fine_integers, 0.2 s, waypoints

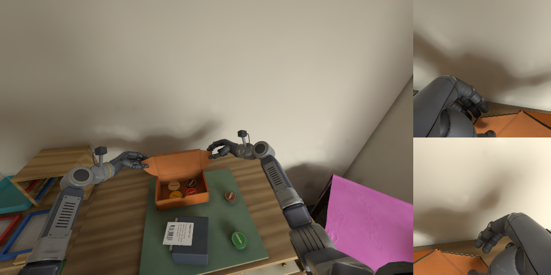R 675 -146 168, 11 86 -50, 99 -12 0, 32, tips 15 24 125, 23 70 126, 6 70 125, -10 40 66, -21 40 59. L 668 140 169, 14 -86 -50, -99 -16 0, 26, tips 15 -26 125, 20 -67 125, 4 -68 125, -13 -68 121, -28 -70 109. Base. Camera 122 -17 644, 81 -16 -56, -19 -98 0
67538,-14580,16779,-16930,-15033,-9810,3151,1517,2351,12462,2336,7015,12582,629,6990,12537,-989,4006,6560,-2128,3955,5905,66811,14038,16892,17318,-14667,10009,2627,1479,-2613,12460,2049,-6720,12518,397,-6760,12504,-1291,-6787,12141,-2760,-7015,10881,0,0,0

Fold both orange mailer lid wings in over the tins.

67498,-13307,16697,-16962,-15034,-9784,3162,1535,2352,12467,2335,7035,12586,627,7015,12581,-994,4074,6507,-2169,3957,5844,66811,14102,16825,17320,-14685,10002,2616,1477,-2625,12461,2047,-6727,12516,402,-6697,12500,-1296,-6805,12147,-2768,-7030,10882,-4,-5,1
